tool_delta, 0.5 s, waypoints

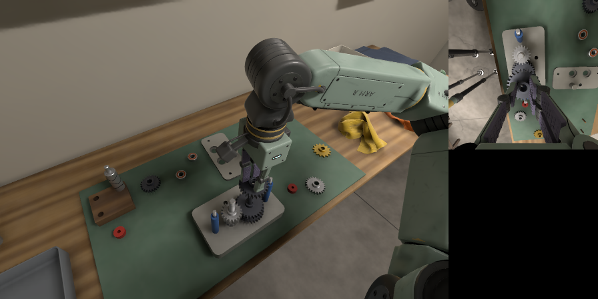R 69 395 263, 0 100 0, -45 0 89, 22. Base. Camera 1421, 1 75 66, 100 -1 0

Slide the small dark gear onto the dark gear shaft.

R501500518500500500490 B500500500
